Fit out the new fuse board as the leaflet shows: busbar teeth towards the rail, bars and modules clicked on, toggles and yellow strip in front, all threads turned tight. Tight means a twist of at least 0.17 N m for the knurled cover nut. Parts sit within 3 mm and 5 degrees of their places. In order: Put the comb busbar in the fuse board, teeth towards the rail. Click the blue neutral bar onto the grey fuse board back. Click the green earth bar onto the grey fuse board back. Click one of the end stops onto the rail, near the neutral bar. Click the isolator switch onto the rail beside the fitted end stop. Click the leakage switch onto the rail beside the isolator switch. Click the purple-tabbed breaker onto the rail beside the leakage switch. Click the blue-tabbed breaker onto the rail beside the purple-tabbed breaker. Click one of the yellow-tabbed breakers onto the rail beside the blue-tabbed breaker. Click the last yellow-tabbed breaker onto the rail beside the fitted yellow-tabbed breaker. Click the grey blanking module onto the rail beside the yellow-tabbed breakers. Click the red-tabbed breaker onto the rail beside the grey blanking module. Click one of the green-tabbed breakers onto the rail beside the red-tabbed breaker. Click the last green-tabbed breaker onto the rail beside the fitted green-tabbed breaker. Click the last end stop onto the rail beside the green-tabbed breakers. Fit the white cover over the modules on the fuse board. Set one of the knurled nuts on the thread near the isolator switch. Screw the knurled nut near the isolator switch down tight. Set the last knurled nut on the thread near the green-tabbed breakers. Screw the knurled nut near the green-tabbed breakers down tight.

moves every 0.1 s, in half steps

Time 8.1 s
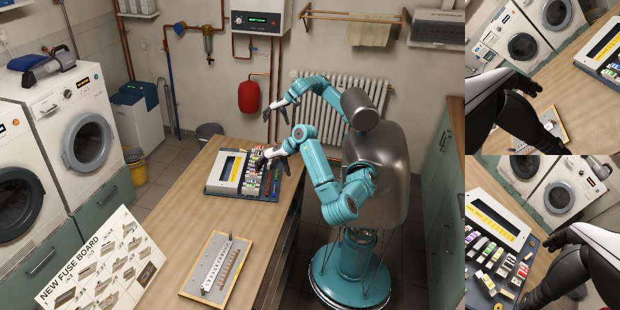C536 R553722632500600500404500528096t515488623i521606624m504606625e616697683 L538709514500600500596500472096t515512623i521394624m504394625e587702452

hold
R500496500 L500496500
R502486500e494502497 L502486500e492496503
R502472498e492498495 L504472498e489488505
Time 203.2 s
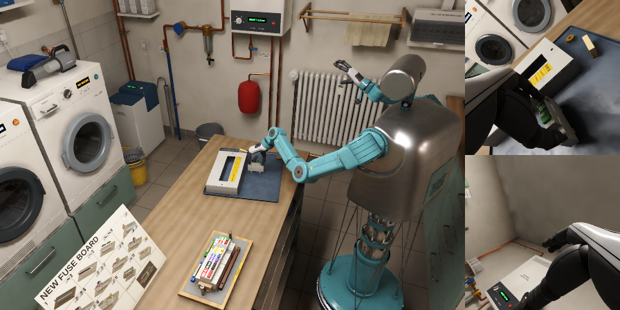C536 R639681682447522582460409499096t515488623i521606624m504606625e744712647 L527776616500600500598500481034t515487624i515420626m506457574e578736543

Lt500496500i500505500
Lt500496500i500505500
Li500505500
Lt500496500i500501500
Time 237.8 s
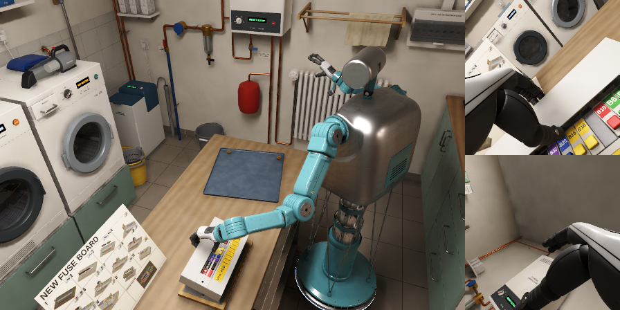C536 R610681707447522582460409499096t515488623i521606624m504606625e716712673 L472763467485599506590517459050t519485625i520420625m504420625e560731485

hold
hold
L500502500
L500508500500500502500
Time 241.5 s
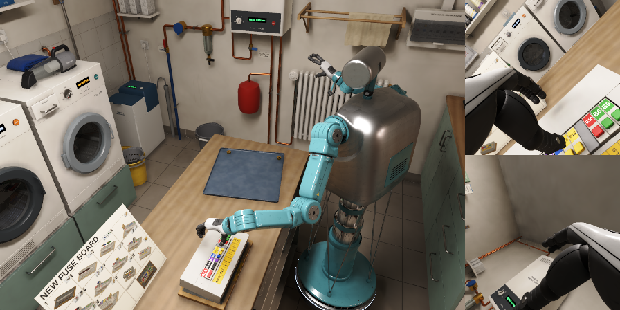C536 R610681707447522582460409499096t515488623i521606624m504606625e716712673 L480757472478597508588523459067t515495624i521412625m504412625e567736486

L574506538507500513500
L572506540507500513500
L572504540507500513500e567544546
L572504540507502513500e567538550
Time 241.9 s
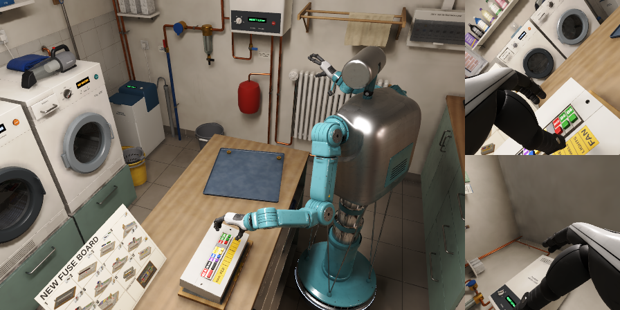C536 R610681707447522582460409499096t515488623i521606624m504606625e716712673 L495757481469594511586533461067t515495624i521412625m504412625e584746495

L572510540505502513500e569532552
L568516538505500511500e567526554
L547534527505500507500e549520550
L524552517
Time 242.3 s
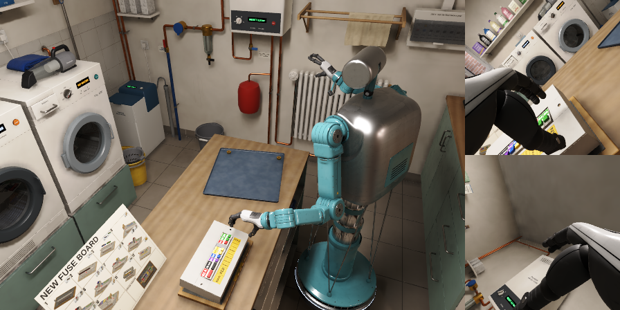C536 R610681707447522582460409499096t515488623i521606624m504606625e716712673 L507763488462592514583540462067t515495624i521412625m504412625e597752506

L507552507502502502500
L502542502
L496522502500500500500
L492508503
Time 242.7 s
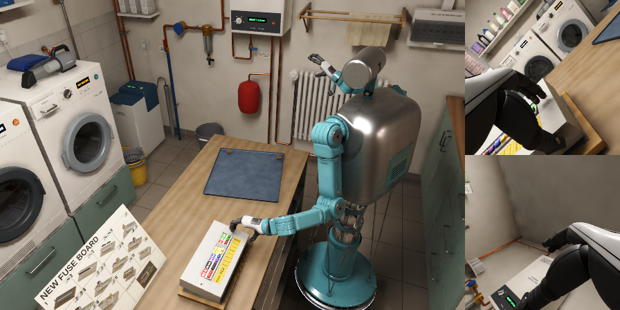C536 R610681707447522582460409499096t515488623i521606624m504606625e716712673 L507770488462591515583541461067t515495624i521412625m504412625e599754510

L490500503
L492500503
L494500503
L496500502
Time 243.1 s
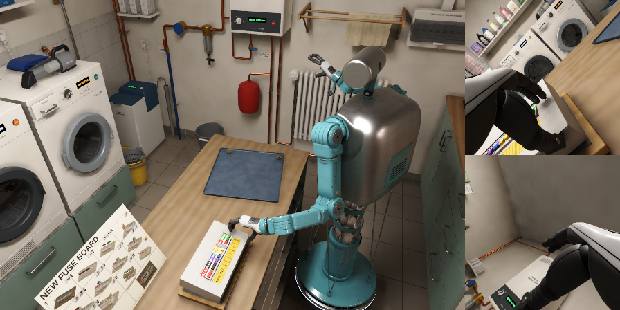C536 R610681707447522582460409499096t515488623i521606624m504606625e716712673 L506770489462591515583541461068t515495624i521412625m504412625e598754510

hold
hold
L504498498
L510496497
L513494495
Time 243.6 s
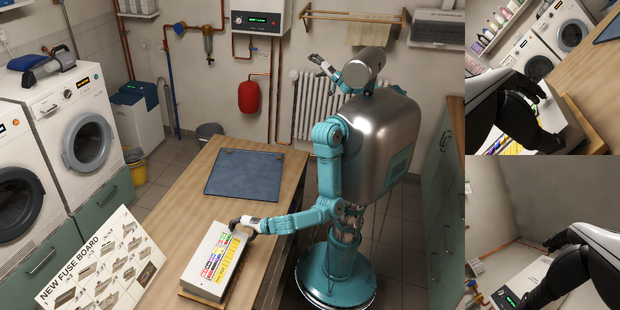C536 R610681707447522582460409499096t515488623i521606624m504606625e716712673 L507769489462591515583541461068t515495624i521412625m504412625e598754510

L513494495
L508496497
hold
hold
L494504503
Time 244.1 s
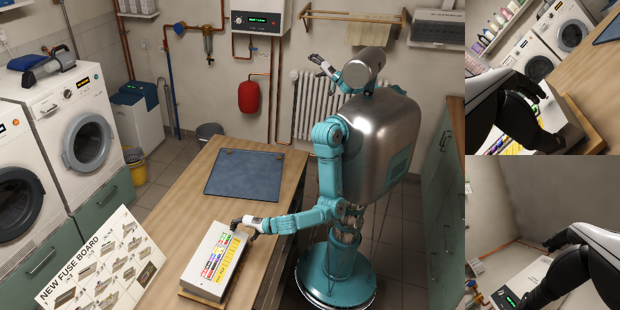C536 R610681707447522582460409499096t515488623i521606624m504606625e716712673 L508769488462591515583541461068t515495624i521412625m504412625e600753509

L487508505500498498500
L487506505
L489502505
L492500503
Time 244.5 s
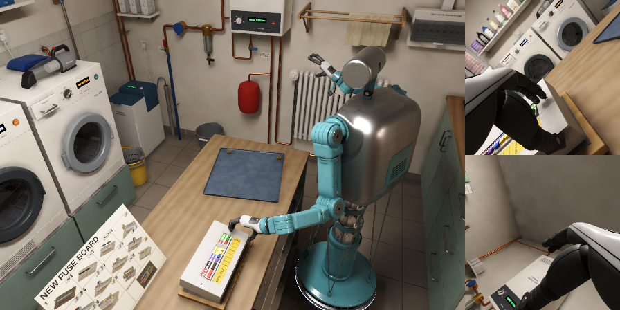C536 R610681707447522582460409499096t515488623i521606624m504606625e716712673 L506770489463592514583540462068t515495624i521412625m504412625e598754510

L494500501
L496500502
L496500502
L496500502t500497501
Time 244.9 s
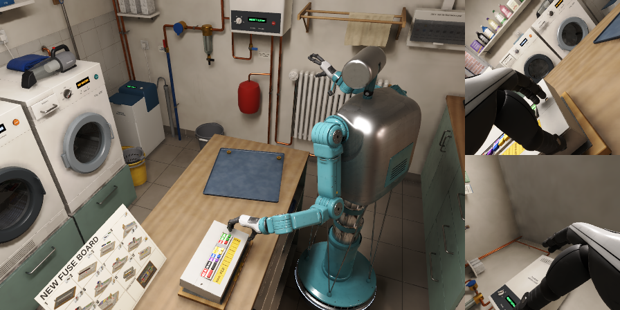C536 R610681707447522582460409499096t515488623i521606624m504606625e716712673 L505770489463592514583540462070t515497624i521412625m504412625e598754510

hold
Lt500495501
hold
Lt499494500
Lt499493500
hold
Lt499493500
Lt499493500
L496498502502502502500t499492500
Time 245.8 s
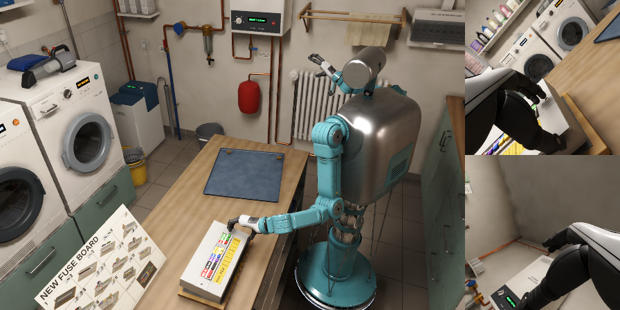C536 R610681707447522582460409499096t515488623i521606624m504606625e716712673 L505770489463592514584540462069t515496624i521412625m504412625e597754510

L496496504
L496494502
L496492502t499491500
L498492502
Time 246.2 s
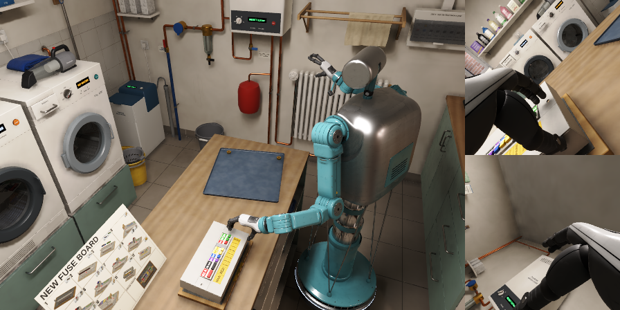C536 R610681707447522582460409499096t515488623i521606624m504606625e716712673 L505768490462591515583540462070t515497624i521412625m504412625e597754509

L498492502t499490500
L496494502t500490500
L496494502t500490500
Lt500489500
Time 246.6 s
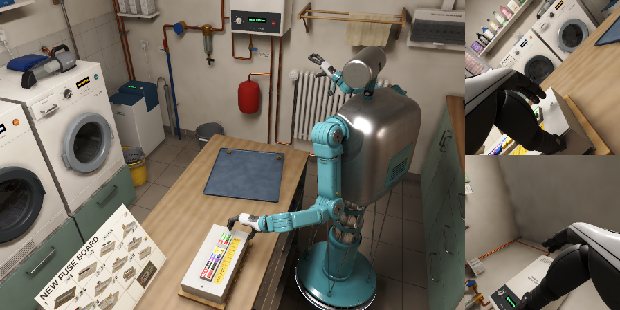C536 R610681707447522582460409499096t515488623i521606624m504606625e716712673 L505767489463592515583540462069t515496624i521412625m504412625e597753509

hold
hold
Lt500488501
hold
hold
Lt500487500
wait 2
L494502501
L494506501500500504500t500487499
